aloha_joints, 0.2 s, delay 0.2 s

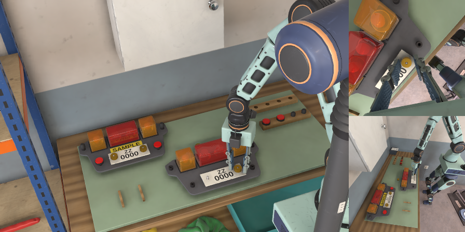R joints 4 37 27 124 -38 27 -88, 401 130 69, 0 -1 -100, -62 -78 0, 35. Torso joints 428. Base. Camera -565 561 1187, 74 -18 -64, -30 -95 -8
[0.064, 0.653, 0.469, 2.164, -0.672, 0.467, -1.533, 0.25, 0.428, 0.000, 0.000, 0.000]

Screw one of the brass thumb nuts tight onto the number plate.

[0.117, 0.668, 0.528, 2.167, -0.744, 0.486, -1.734, 0.13, 0.428, 0.000, 0.000, 0.000]
